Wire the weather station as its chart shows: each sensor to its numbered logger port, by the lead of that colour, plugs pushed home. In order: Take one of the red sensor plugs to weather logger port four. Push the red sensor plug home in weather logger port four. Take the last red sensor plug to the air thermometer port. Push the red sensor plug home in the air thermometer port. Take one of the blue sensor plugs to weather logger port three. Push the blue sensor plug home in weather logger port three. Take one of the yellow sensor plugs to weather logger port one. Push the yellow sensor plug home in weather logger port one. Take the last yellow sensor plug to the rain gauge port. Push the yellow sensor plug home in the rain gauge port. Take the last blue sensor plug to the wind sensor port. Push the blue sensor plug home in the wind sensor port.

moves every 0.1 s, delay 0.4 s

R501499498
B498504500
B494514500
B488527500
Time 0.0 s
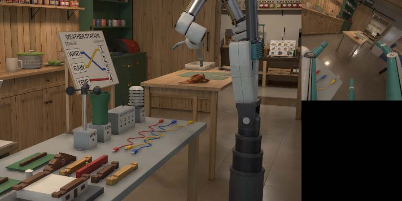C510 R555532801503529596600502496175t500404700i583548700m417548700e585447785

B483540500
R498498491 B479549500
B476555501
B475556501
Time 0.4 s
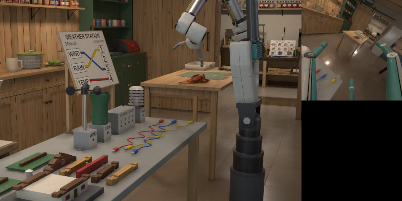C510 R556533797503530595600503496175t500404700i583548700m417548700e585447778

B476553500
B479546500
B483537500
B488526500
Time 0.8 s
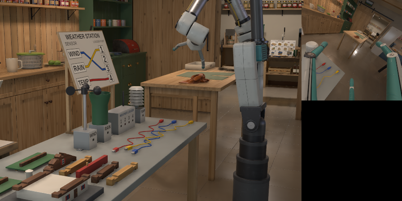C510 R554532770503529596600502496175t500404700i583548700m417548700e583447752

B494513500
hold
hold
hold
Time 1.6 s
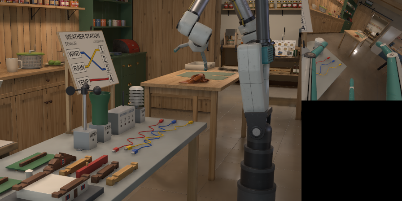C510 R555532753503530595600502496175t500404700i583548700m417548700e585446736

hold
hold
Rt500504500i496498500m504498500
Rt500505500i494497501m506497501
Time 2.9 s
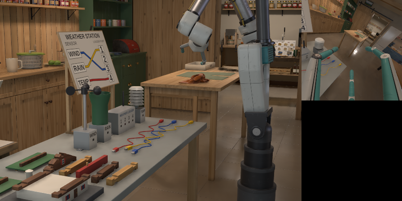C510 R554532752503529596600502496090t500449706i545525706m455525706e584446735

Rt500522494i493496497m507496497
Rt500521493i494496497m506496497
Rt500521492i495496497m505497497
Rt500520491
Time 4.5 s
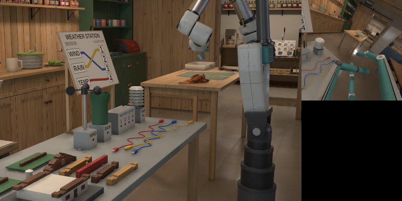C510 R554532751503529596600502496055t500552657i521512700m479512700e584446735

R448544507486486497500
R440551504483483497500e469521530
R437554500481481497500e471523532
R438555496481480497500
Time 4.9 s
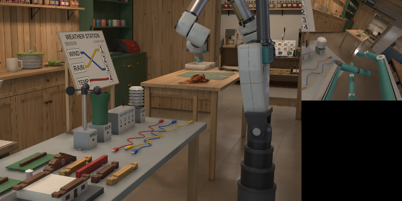C510 R548537753499534594600501500055t500553654i521512700m479512700e580449738

R438555491480479497500
R438555487479479497500
R439555483478478497500
R440554479478477497500
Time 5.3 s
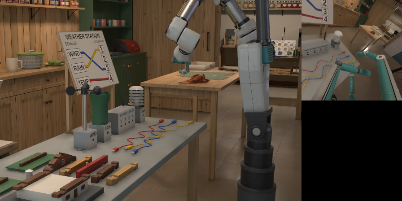C510 R527555753485551585598499519055t500553654i521512700m479512700e570456747

R441553474477476497500e479537542
R442552469476475496500e481540543
R445551464474474496500e483545545
R448548460473473496500
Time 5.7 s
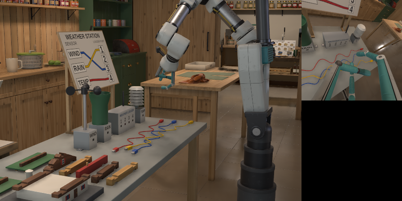C510 R507575748470569565592502540055t500553654i521512700m479512700e562466759

R451545456472472496500
R456539454472472496500
R462535452471472496500
R468529452471472496500
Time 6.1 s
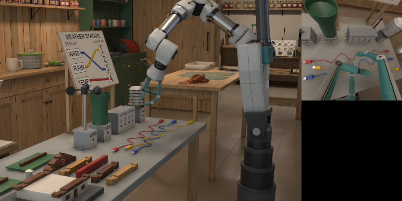C510 R488593735461585535578511562055t500553654i521512700m479512700e555479771

R475525452471472497500
R482522452471472497500
R487522455472473497500
R487526464474476497500
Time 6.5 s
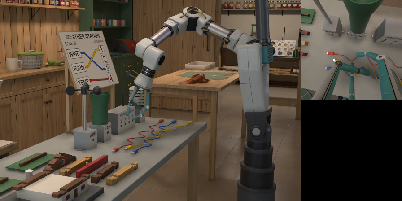C510 R474607715463593491555530578055t500553654i521512700m479512700e551500785

R486528476479481498500
R485528490486488499500
R487523499
R492514501
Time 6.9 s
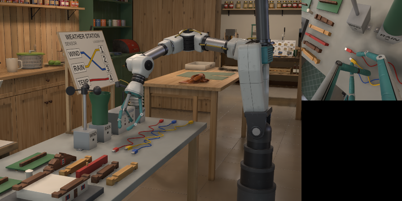C510 R471613701474587459537548580055t500553654i521512700m479512700e549527793

R496507500
hold
hold
hold
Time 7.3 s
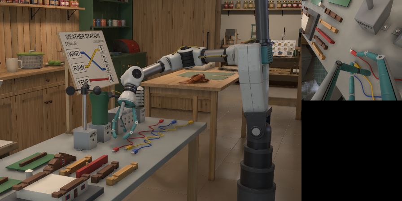C510 R467621698480582447529557577055t500553654i521512700m479512700e549543792

R499504494
R497508490
R496513486
R495514485
R497516487
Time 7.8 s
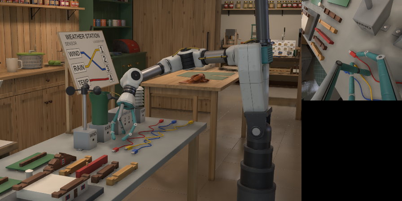C510 R466622698480582446529557577055t500553654i521512700m479512700e549544792

R498517490
R499516494
R499512497
R500507498
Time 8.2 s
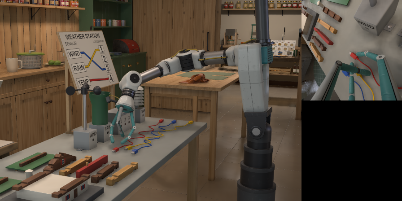C510 R465626694480582446529557577055t500553654i521512700m479512700e547547788

hold
hold
hold
Ri490494500m511493500
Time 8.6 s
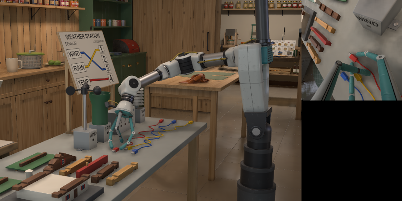C510 R464631693480582446529557577055t500553654i521512700m479512700e546550786

Ri488493499
Ri488493499m512493499
Ri487493498m514493497
Ri486494497m515494496
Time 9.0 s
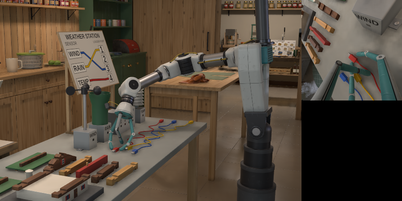C510 R464631693480582446529557577051t500553654i519511700m482511700e546550786

Ri486497497m514497497
Ri486499496
Rm513499496
hold
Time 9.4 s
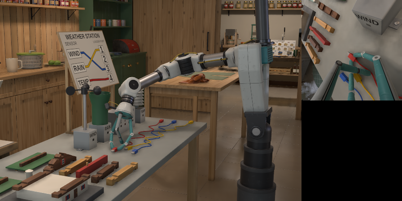C510 R464631693480582446529557577040t500553654i513504701m488503701e546550786

hold
R501486499501501501500e499489502
R501473501501503501500e501479507
R505458509501510501500e506463517
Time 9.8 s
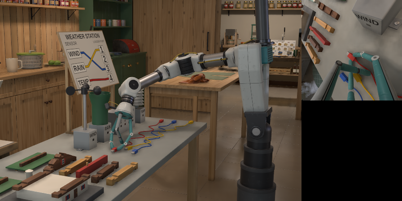C510 R464631693480582446529557577040t500553654i513504701m488503701e546550786

R509453517500516500500e512455524
R508463517500514500500
R506478510
hold
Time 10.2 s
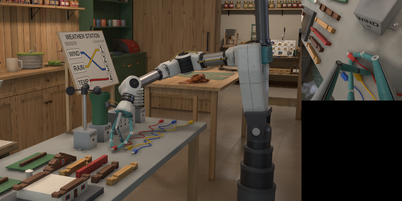C510 R465625693477582448531557576040t500553654i513504701m488503701e547544788

hold
hold
hold
R504497511500504500500
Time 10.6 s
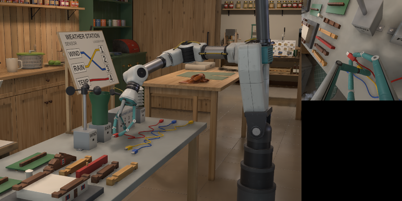C510 R466616698471582451540557572040t500553654i513504701m488503701e549534794

R509496525500508500500
R515495543500516500500
R521495554500523500500
R524497561501527500500
R526498563501530500500e536458528
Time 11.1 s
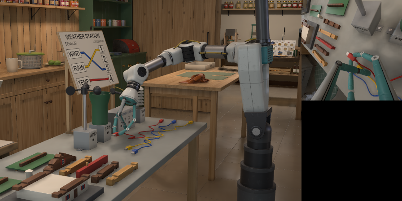C510 R466616700470582451542557571040t500553654i513504701m488503701e551533796

R526499563501530500500e534458522
R526499562501531499500
R526499562501531499500
R525500562501531499500
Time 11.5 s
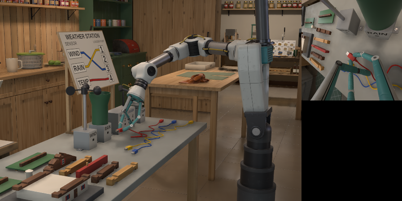C510 R472615721457582462560557556040t500553654i513504701m488503701e562523807

R524500563501531500500
R524500563501531500500e533495519
R524500563501532500500e531499518
R524500563501532499500e531502517
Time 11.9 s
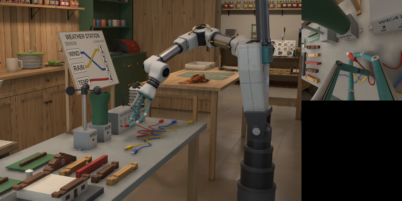C510 R479615740448582476574557537040t500553654i513504701m488503701e573512813

R523500562502531499500e529504515
R522501562502531499500e525505513
R515508561502530500500e518509510
R507516557501528500500e507513505
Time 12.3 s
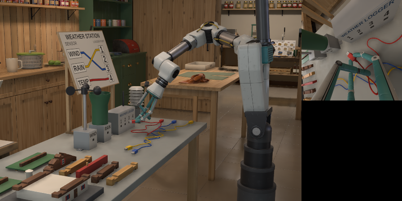C510 R486615762443582495582557510040t500553654i513504701m488503701e584511819

R498522542501521500500e495513501
R492522527
R492514512501506500500
hold
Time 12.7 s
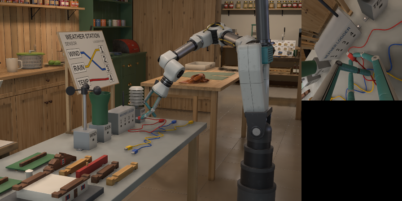C510 R492617783445582515581557483040t500553654i513504701m488503701e590513823

hold
hold
hold
R498499499501499501500
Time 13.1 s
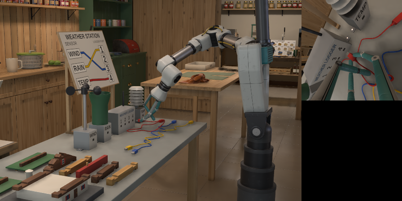C510 R490624793448582523577556471040t500553654i513504701m488503701e587516822

R495499500502499503500
R493499501503498503500
R493499501503498503500
R494499501
R496499501
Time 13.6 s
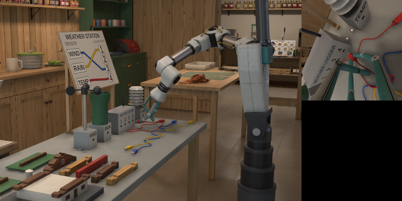C510 R489624793447582524577558472040t500553654i513504701m488503701e587517822

R496499501500500501500
R496499501
R495498501
R495498501
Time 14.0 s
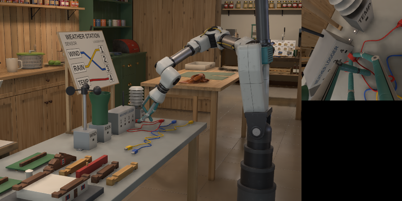C510 R487624794445580525576560475040t500553654i513504701m488503701e586517822

R494498501
R493498502
R493498502
R493497502
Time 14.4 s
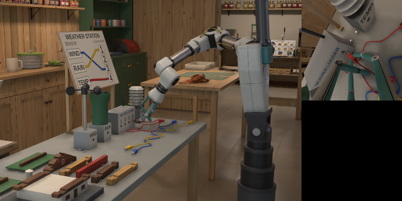C510 R486624795445580525575560474040t500553654i512504701m488503701e586518822

hold
hold
hold
hold
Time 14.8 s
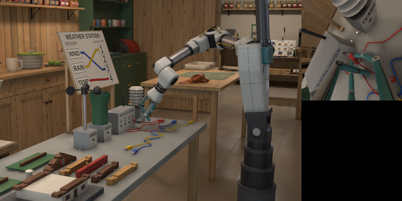C510 R484623795445580525576560474041t500553654i512507701m487506701e585518821

Ri507504500m493504500
Ri511506500m489506500
Ri511506500m489506500
Ri505502500m495503500
Ri498499499m502499499
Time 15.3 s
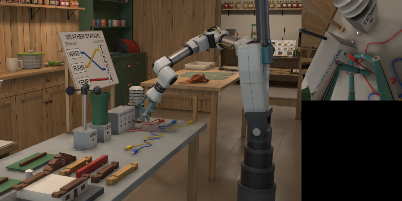C510 R484623795445580525576560474042t500553654i512508701m487507701e585518821

Ri496498499m504498499
Ri497498499
hold
Rm501500499
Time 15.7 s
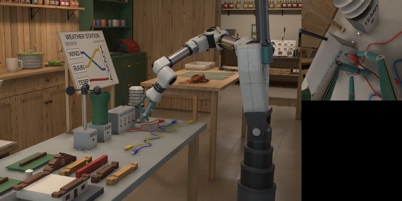C510 R483623796445579525575561474058t500553654i523513701m477513701e585518821

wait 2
R505501497501500504500
R510503495502501509500
R515504494503501513500e515515509
R516504493503501514500
R515503493503501514500
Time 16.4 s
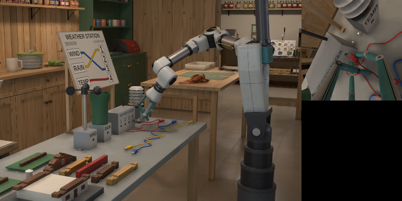C510 R483623796445579525575561474052t500553654i520511700m481511699e585518821

R513503493502501512500
R509501495501501509500
hold
hold
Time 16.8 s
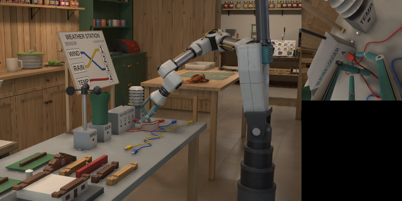C510 R487624795435571527567570476052t500553654i520511700m481511699e589523824

R500499498
hold
hold
Ri487493499m511493500
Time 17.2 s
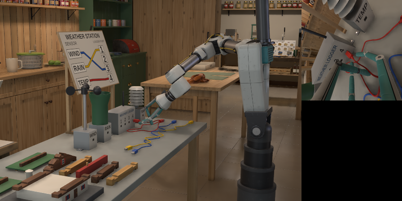C510 R489625794429564529560576476052t500553654i520511700m481511699e592527825

hold
Ri487493498m512493499
Rm508496499
Ri492495498m509496498
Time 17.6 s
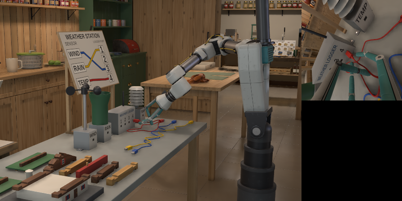C510 R489625793429564529559577476048t500553654i516509700m484509699e592527825

Ri488493496m514494495
Ri483492494m518493493
Ri481493493m520493492
Ri479495492m521495492
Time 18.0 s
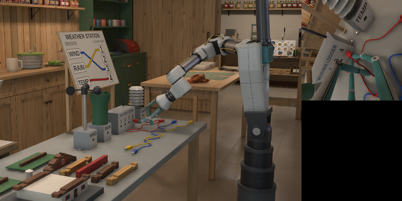C510 R489625793429564529560577476034t500553654i508504699m492503700e592527825

Ri478497492m522497492
hold
hold
R497498500
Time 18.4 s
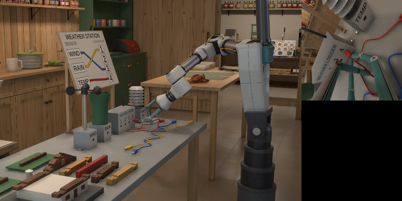C510 R489625793429564529560576476032t500553654i507501699m493501699e592527825

R494497500501500500500
R492497501
R491497502
R490497503
R489497504
R489497505i495495498m505496497e497497499
R489497505i492491496m509492495
R489497505i489485493m512488493
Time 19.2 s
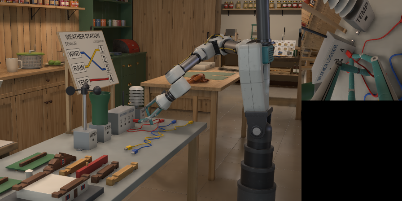C510 R488625793430565529560576476033t500553654i507505699m493504700e591527825

R489497505i489479493m516487492
R489496505i491478493
Ri492479495m517491493
hold
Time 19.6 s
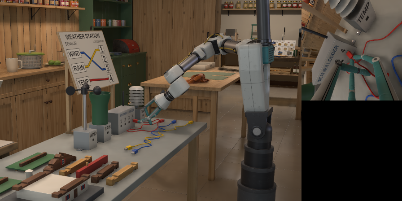C510 R487625794430565529561576476036t500553654i506508699m491505700e590526825

hold
R494496502
R498497500
R501498499
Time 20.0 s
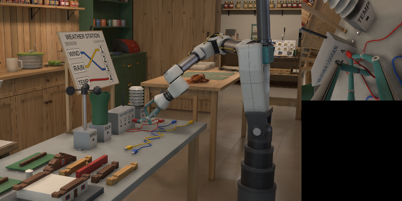C510 R487625794430566529561575476033t500553654i508504698m493502698e590526824

R502498498
R502498499i485506497m505503500
Ri481506496m507507501
Ri478504494m508510501
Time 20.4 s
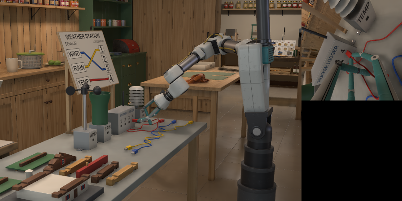C510 R487625794430565529560576476034t500553654i511497699m495499697e590526825

Ri476503492m511507499
Ri476501491m514504496
Rm517501494
Ri502509497m495510498
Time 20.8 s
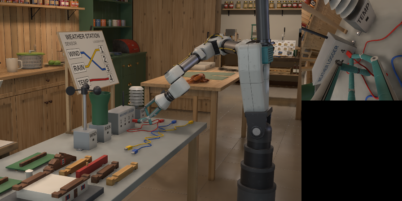C510 R487624794429564529560577476032t500553654i506503699m494504700e591527825

Ri504510498m495509498
Ri505509498m494509498
Ri512506501m488506501
Ri512500502m491500502
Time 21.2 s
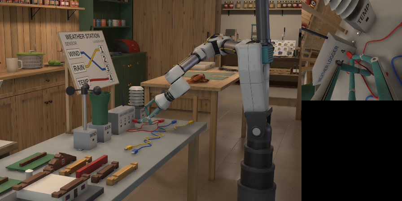C510 R487624794429564530559577476034t500553654i505506698m493506699e591527825

Ri508497503m495497502
Ri502496502m500496501
hold
hold
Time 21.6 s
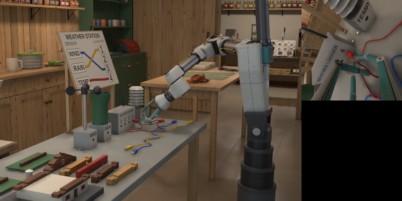C510 R487625794429564529560577476054t500553654i517515698m481515699e591527825

hold
R507485498e511491504
R513472499500502500500e515483504
R518466502498512500500
R518471506496523499500
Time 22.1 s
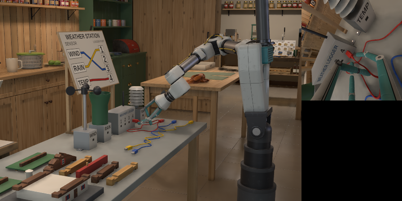C510 R488625794429564529560577476052t500553654i519512700m481512700e591527825

R516479511494532498500e484494493
R514486515494536497500e476496490
R513490518494538497500
R512493520494539497500
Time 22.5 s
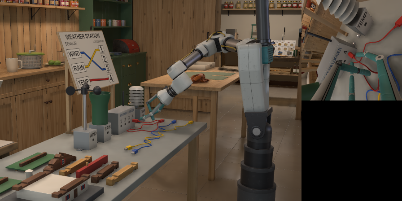C510 R492616795432565535557576469052t500553654i519512700m481512700e593523826

R511496521493539498500
R511497522493538498500e480506490
R511498522494538498500
R510499523494538498500
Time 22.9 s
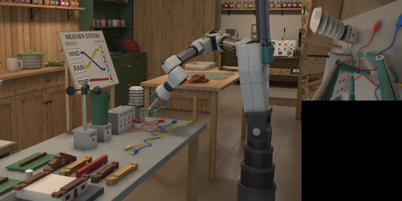C510 R498613802453570553541571443052t500553654i519511700m481512700e586522822

R510501523494538497500
R510503524493538497500
R510505524493538498500
R510508523493538498500
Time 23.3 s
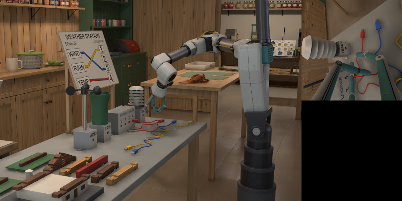C510 R503613810479575563514566426052t500553654i519511700m481512700e579524819

R511512523494538498500
R511517522494536498500
R512520520496526499500
R512521517e501513501
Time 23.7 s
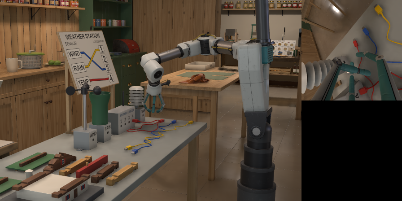C510 R508616819511581558479559422052t500553654i519511700m481512700e575528817

R510516511
R506508505500502500500
hold
hold
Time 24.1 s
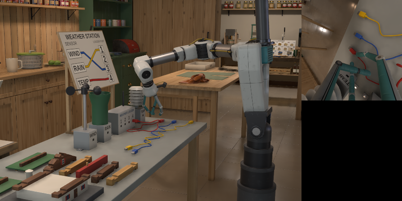C510 R512622825527583549460556427052t500553654i519511700m481512700e573534816

hold
R504503505
R506507510
R508513513
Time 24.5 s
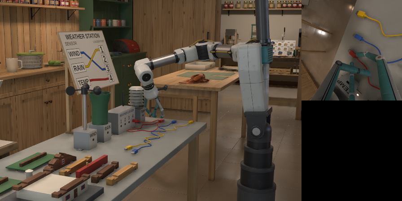C510 R514624826528583548458556428052t500553654i519511700m481512700e574534817

R507516512
R505515508
R503512504
hold
hold
